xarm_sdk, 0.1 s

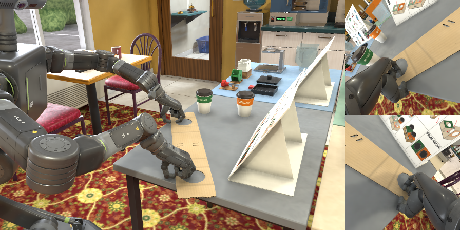R 565 -187 -4, 0 0 -100, 100 -5 0, 7, tips 18 30 106, 19 62 107, 6 43 67, -9 40 60, -21 40 54. L 580 228 -2, 0 0 -100, -100 1 0, 8, tips 17 -30 107, 18 -62 108, 6 -45 63, -10 -43 56, -22 -42 51. Base. Camera 505 -986 566, 5 92 -40, 100 -7 -4
right.set_servo_cartesian([564.9, -186.8, -4.5, 179.9, -0.1, 87.3])
right.set_gripper_position(66)
right.move_thumb(17.6, 30.4, 106.4)
right.move_index(18.5, 62.5, 107.5)
right.move_middle(6.3, 43.2, 67.2)
right.move_ring(-9.5, 40.2, 59.9)
right.move_little(-21.0, 39.7, 53.8)
left.set_servo_cartesian([579.9, 227.9, -1.9, 179.8, 0.2, -90.6])
left.set_gripper_position(73)
left.move_thumb(17.0, -30.2, 107.2)
left.move_index(17.8, -61.7, 108.1)
left.move_middle(6.3, -45.1, 62.9)
left.move_ring(-9.9, -42.9, 55.6)
left.move_little(-21.8, -41.7, 51.1)
base.move(0.0, 0.0, 0.0)

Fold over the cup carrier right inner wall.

right.set_servo_cartesian([563.6, -187.1, -4.2, 180.1, 0.8, 87.3])
right.set_gripper_position(0)
right.move_thumb(18.4, 40.8, 101.2)
right.move_index(20.2, 50.8, 102.2)
right.move_middle(6.3, 43.2, 64.6)
right.move_ring(-9.5, 40.3, 58.2)
right.move_little(-20.9, 40.5, 52.1)
left.set_servo_cartesian([580.0, 227.8, -1.6, 179.9, 0.5, -90.7])
left.set_gripper_position(0)
left.move_thumb(18.4, -42.1, 100.9)
left.move_index(19.9, -49.7, 101.8)
left.move_middle(6.3, -44.3, 62.6)
left.move_ring(-10.0, -42.7, 55.5)
left.move_little(-21.4, -41.3, 51.5)
base.move(-0.1, -0.2, 0.0)
